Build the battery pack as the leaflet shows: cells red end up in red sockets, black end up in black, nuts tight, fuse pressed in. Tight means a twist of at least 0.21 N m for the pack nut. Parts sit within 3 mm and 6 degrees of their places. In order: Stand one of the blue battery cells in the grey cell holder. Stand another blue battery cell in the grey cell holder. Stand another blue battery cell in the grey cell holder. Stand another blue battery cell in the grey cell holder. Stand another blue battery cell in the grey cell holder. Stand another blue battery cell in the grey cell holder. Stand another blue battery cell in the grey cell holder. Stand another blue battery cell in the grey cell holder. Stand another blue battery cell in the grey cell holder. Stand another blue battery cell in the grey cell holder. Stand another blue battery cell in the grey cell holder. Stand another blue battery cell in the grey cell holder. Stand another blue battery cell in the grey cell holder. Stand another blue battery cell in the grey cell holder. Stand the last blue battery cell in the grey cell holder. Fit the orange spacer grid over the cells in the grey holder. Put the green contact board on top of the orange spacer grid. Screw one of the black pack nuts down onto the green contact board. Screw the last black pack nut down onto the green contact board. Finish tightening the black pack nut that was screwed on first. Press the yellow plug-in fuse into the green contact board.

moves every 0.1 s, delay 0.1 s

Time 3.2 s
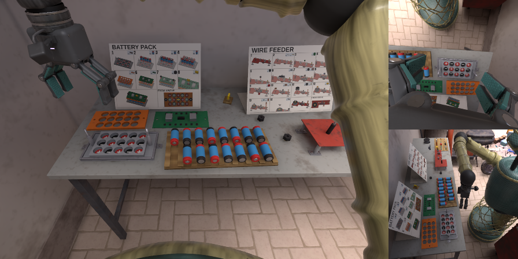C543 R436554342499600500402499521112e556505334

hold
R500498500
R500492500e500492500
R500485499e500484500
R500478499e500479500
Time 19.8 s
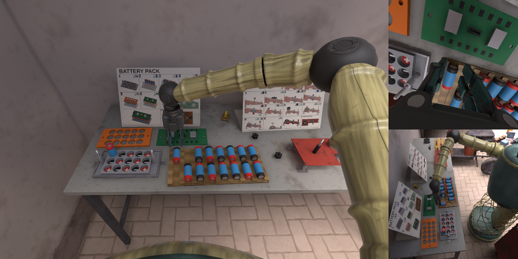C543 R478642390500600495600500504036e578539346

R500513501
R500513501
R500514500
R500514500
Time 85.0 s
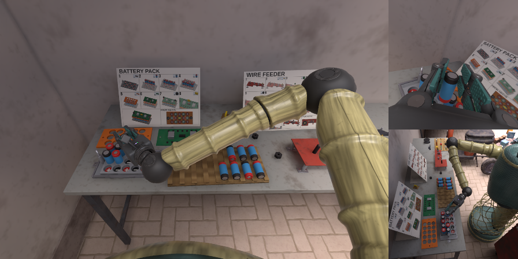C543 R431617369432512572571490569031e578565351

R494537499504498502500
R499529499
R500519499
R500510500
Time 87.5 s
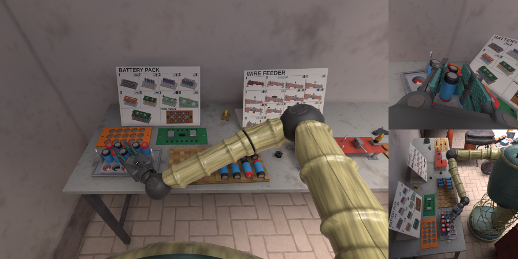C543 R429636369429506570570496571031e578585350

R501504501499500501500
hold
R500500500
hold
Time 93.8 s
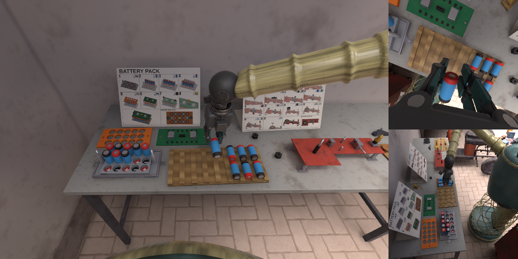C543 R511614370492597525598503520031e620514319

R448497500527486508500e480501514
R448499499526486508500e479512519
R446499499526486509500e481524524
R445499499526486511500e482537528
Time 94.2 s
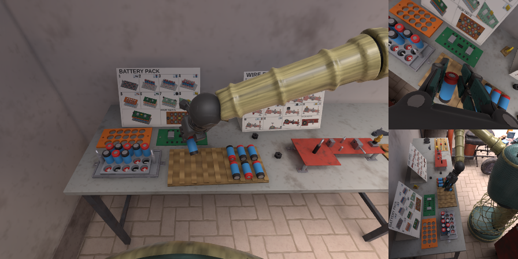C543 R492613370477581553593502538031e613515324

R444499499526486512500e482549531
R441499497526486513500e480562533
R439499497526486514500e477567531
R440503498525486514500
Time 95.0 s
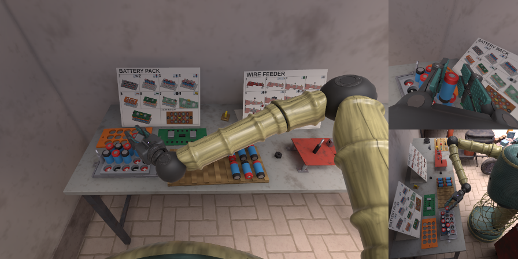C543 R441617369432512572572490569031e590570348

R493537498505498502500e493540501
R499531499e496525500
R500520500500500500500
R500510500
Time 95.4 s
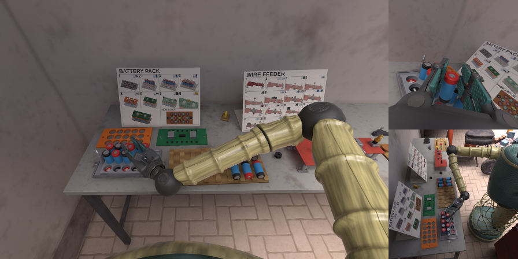C543 R438630369429505571570488571031e588582348

hold
R500501500
hold
hold
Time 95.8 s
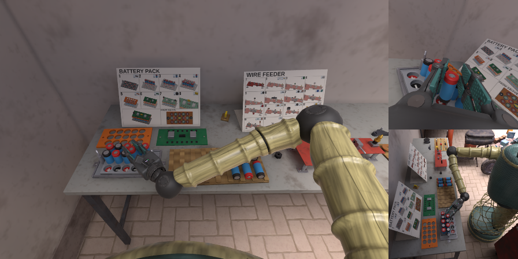C543 R438633369429506571570488571031e588584348

R500502500
R501505500
R501507500
R500506500
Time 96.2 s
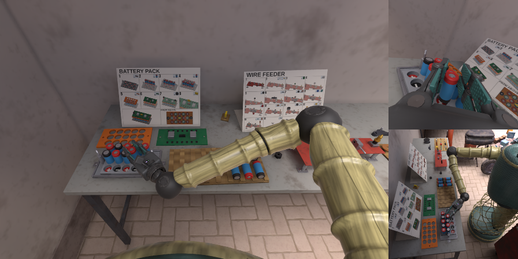C543 R438634369430506571570488571031e588585348

R499504500
R499503499
R499502498
R498502498
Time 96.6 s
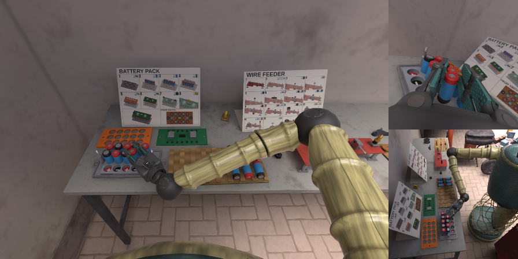C543 R438636369429505571570488571031e587587348

R497502498
R497501497
hold
R499501498499499501500
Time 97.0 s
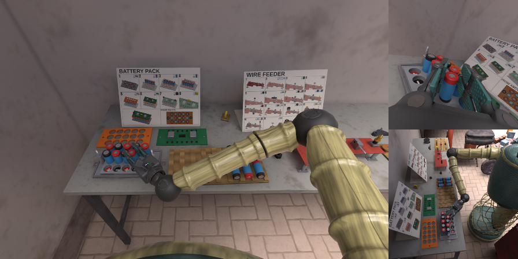C543 R437637368430506571570488570031e586587348

R501502501497499503500
R503502503495500505500
R504502504494500506500
R504503504494500506500
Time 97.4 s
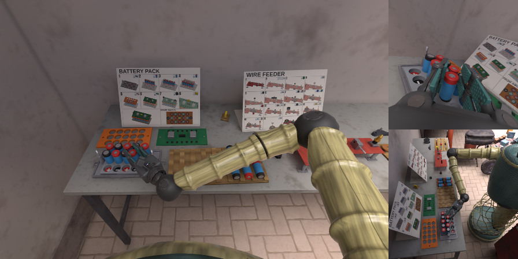C543 R438637369429506571570493571031e588589347

R503503502
R501504501
R500503500500500501500
hold
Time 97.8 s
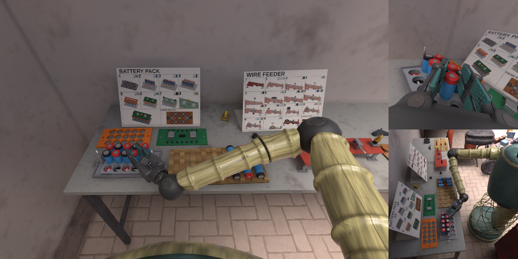C543 R439639370429505570570500571031e591594346

R500501500
hold
R500501500500500499510
R500501500500500499505
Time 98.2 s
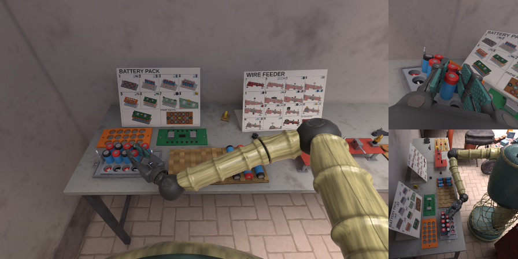C543 R439639370429505570570501571031e591594346

hold
hold
R500499500
R500493500
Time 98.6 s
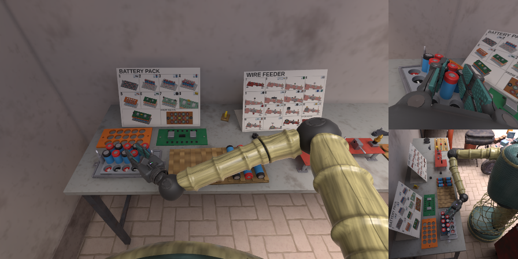C543 R439639370429506570570500571036e591593346

R500483500
R500467500e503473503
R499453500499500499500e502458504
R499448500495500496500e500440504
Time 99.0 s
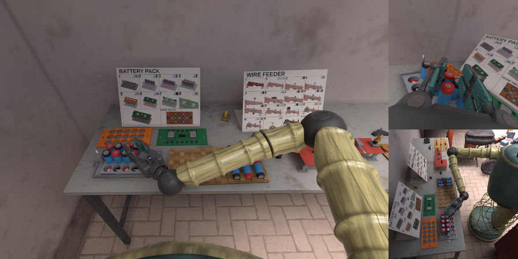C543 R439629370429506570570501571036e592587347

R500454500491500491500
R500472500487500486500
R500491500484500483500
R500499501483500482500
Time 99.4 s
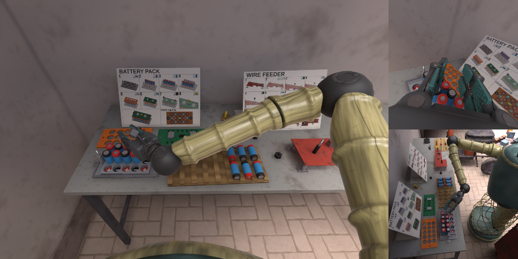C543 R439614370432532566570501571036e588550347

R501501500483501482500
R501501499483501482500
R501501499484500483500e460421475
R501500500485500484500
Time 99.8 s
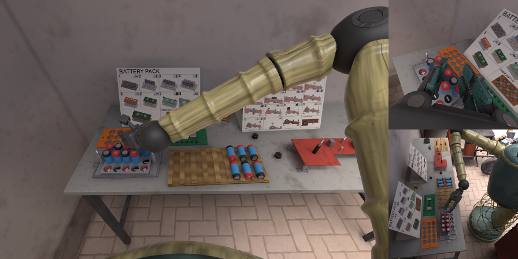C543 R439614370444562555570500571036e575517339

R502500500485501485500
R502500500487501487500
R501500500489501488500e465465477
R501500500489501489500e483490493
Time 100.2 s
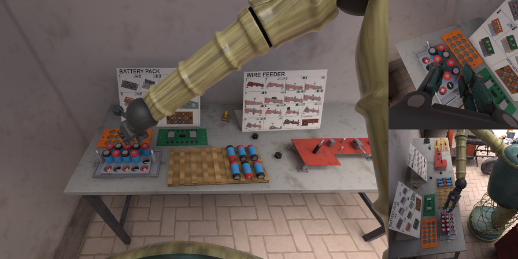C543 R440614370459581542571499571036e557494327

R501500500488500488500e500512509
R502502499484500484500e505530522
R502503498481500481500
R501502497480500480500
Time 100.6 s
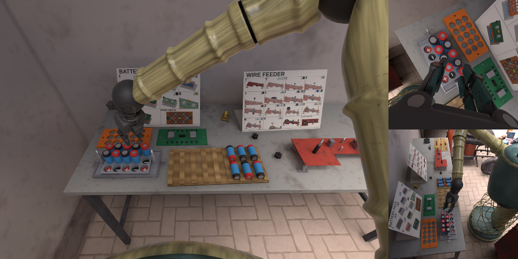C543 R440614369475593526571500571036e557500331

R500501497481500482500
R500500498486500486500
R501501499491500491500
R501501499496501495500
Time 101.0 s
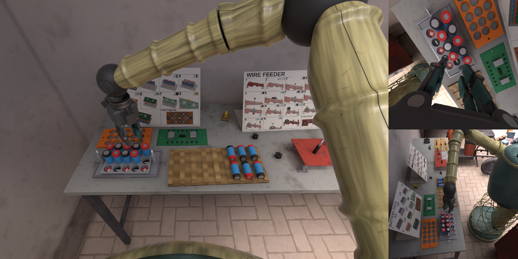C543 R441615369497600502570500571036e550510337

hold
R500499500
hold
hold
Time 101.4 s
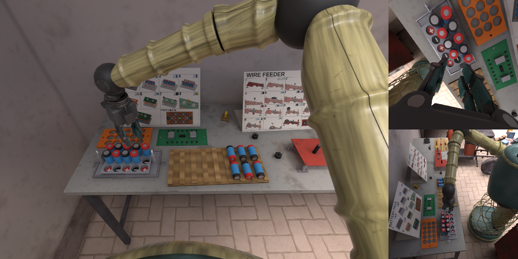C543 R441615368500600500571500571036e547512338

B500500506
B500500518
B500500531
R498501500500499500500 B500500543
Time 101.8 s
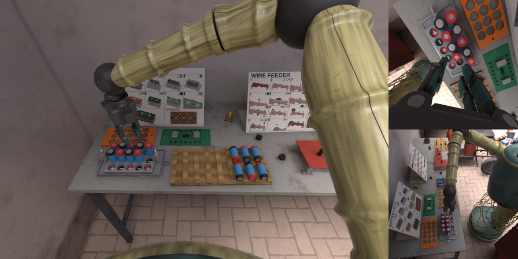C543 R441615369500600500571500570036e547512338

R498500499 B500500554
B500500563
B500500570
R499500500 B500500574
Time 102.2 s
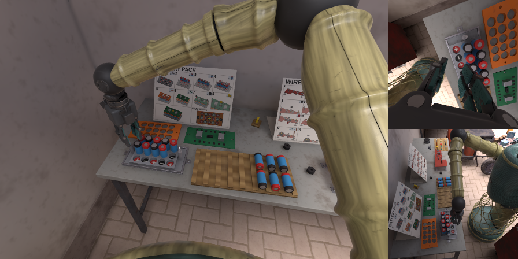C543 R440615368500600500570500571036e547512338

B500500575
B500500573
R500500499 B500500569
B500500563
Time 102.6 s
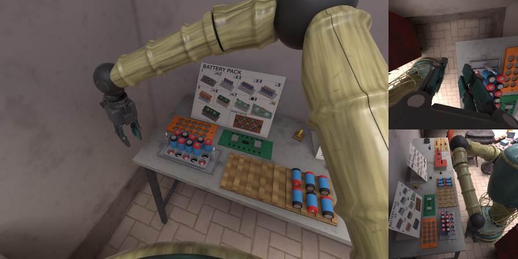C543 R440615368500600500570500571036e547512338

B500500554
B500500543
R501499500 B500500531
R502499500 B500500517
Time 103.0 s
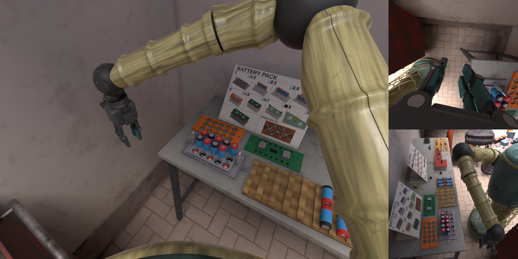C543 R440615368500600500570500571036e547512338

B497500506
R502500501 B488500500
B476500499
B463500500
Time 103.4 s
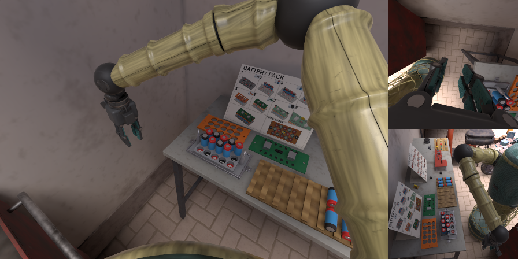C544 R441615368500600500570500571036e547512338

B453500501
B445500501
B440500501
B438500501
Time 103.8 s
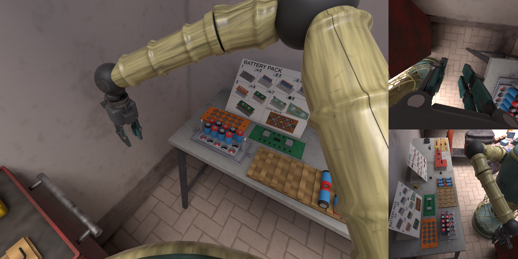C543 R441615368500600500570500571036e548512341

B440500500
B445500500
B454500500
B465500501
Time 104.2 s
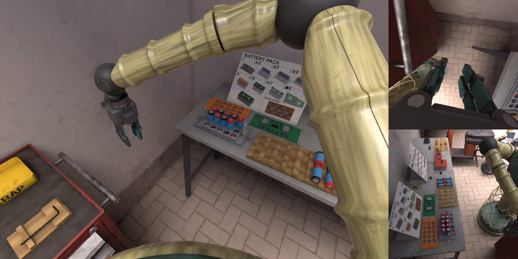C543 R441615369500600500570500571036e548512339

B477500501
B490500498
B499500487
B501500472
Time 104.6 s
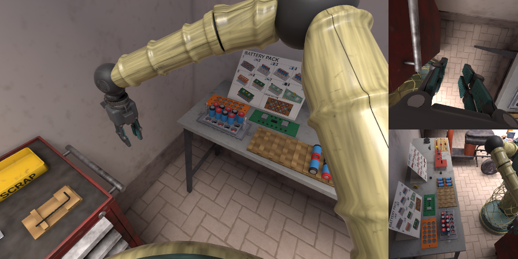C543 R441615369500600500570500571036e548512338

R502499500 B500500463
R502498498500501500500 B500500465
B501500479
hold
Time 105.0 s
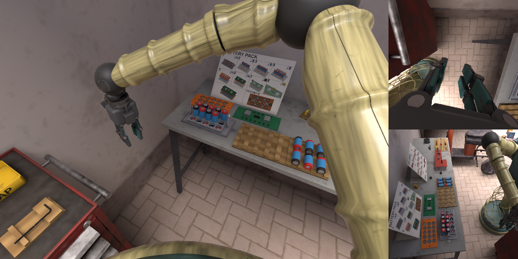C543 R441615369500600500571500570036e546512339

R497501500
hold
R500499499
hold
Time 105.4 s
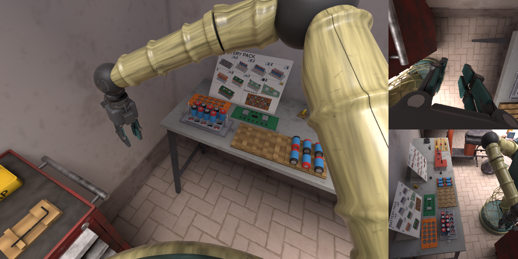C543 R441615369500600500571500570036e547512338

hold
hold
hold
hold
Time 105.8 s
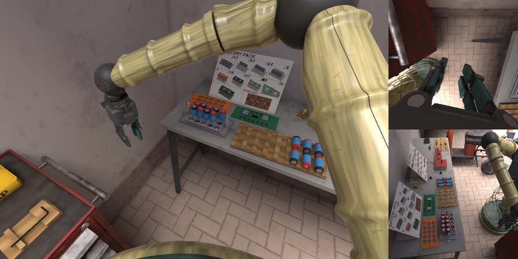C543 R441615369500600500571500570036e547512338

R507500502500501500500
R517500504500503500500
R532499507500506500500
R545500509500509500500
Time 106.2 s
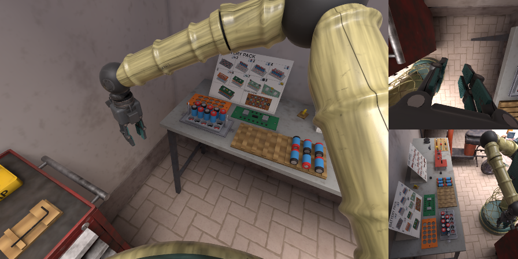C543 R446615370500600500573500568036e550511338

R555500512500511501500
R559500513500511501500
R561500513501511500500
R561500513501512499500
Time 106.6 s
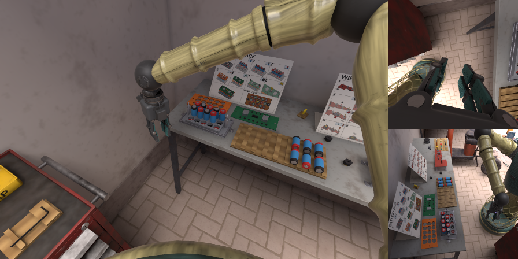C543 R473615376499600501584500554036e574507334

R560499513500512499500e543492485
R560499514500512500500e542494484
R561500514500511500500
R561500514500511500500
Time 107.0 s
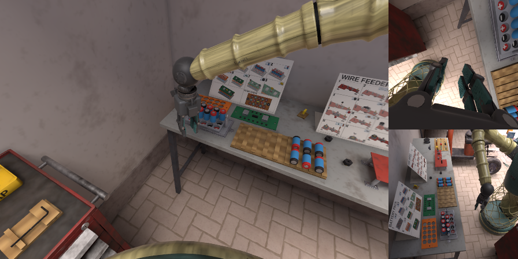C543 R500615382499600502593500538036e594505327

R560500513500512500500
R560500513500512499500
R560499513500512499500
R560500514500512500500
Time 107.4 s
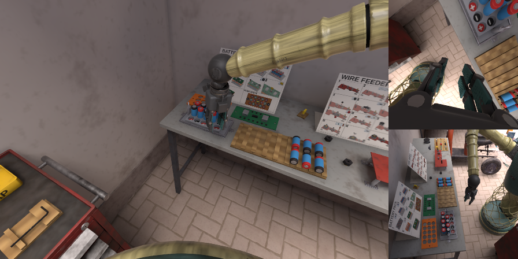C543 R523615387499600502597500523036e607505321

R561500514500511500500
R561500513499511499500
R560499513499512499500
R559499514499512499500
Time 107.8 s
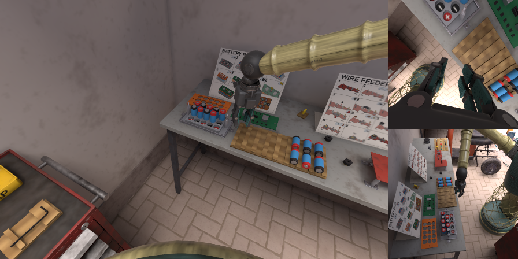C543 R553615394499600501600501503036e626508311

R560500513498511500500
R561500513498511500500
R560500514499512499500
R560499514499512499500
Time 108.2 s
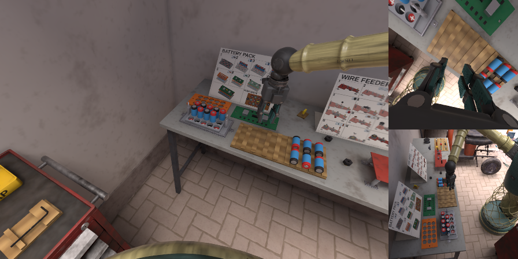C543 R576615399498600499599502488036e634512305

R559499513499511499500
R560500513499511500500
R560503514498512500500
R558506514498512499500
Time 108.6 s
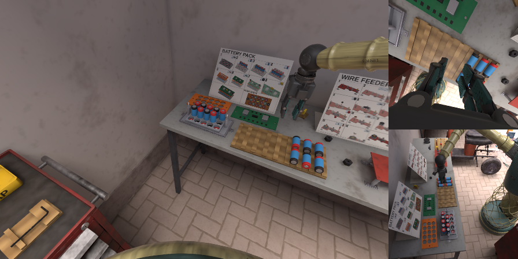C543 R606615406497600496595502468036e644518300

R550514512499510499500
R540524509500507499500
R526535505500505499500
R512541503
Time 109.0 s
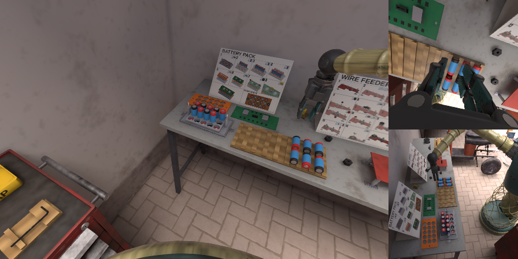C543 R624623409497600495591501458036e646524301

R503541501
R499536500
R499525500
R499515500
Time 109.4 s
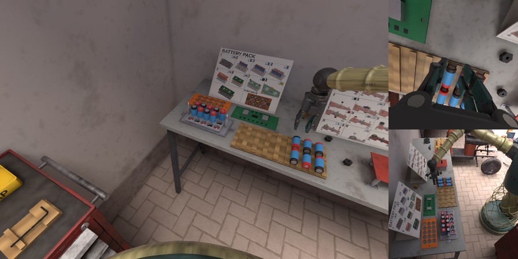C543 R626641410498600495590500457036e647533305

R499507500
hold
hold
hold
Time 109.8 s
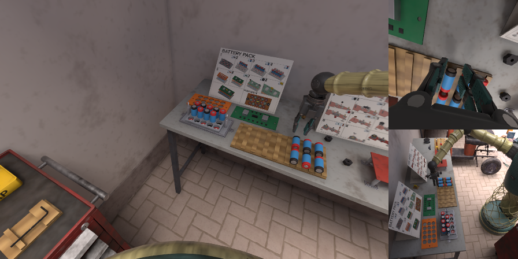C543 R626643410498600495590500457036e647534306

hold
hold
hold
R499499499
hold
R499499500
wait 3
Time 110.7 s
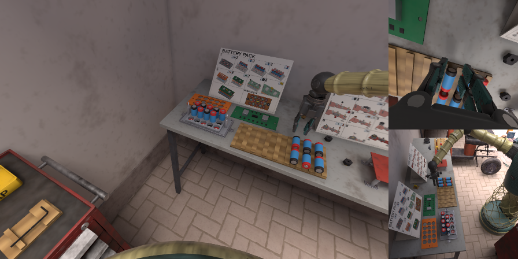C543 R625643410498600495590500457036e647534306

R499505500500501500500
R499510501
R500513501
R500513501
